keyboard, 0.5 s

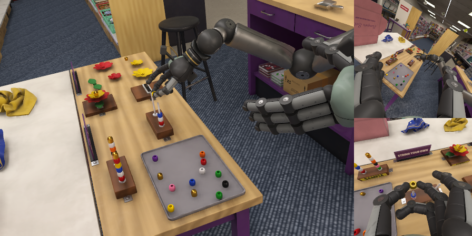R -130 504 977, -80 60 -8, -13 -3 99, 13, tips 0 -15 144, 23 49 147, 0 15 148, -23 -22 98. L 134 235 449, -63 15 76, 66 -41 63, 126, tips 0 76 145, 23 -74 147, 0 -74 147, -23 -74 147. Base. Camera 668, -7 53 85, 99 12 0

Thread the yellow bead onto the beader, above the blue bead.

R> d7 f25 x13
